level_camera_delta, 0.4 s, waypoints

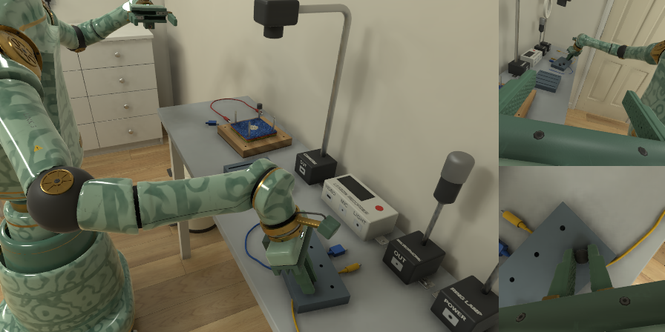R 127 515 404, 42 89 -15, -32 -1 -95, 17. L -284 230 1144, 44 7 -90, -89 -7 -44, 110. Base. Camera 558, 2 55 83, 100 -4 0

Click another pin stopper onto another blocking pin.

R500473537500492500483 L500500500 B500500500
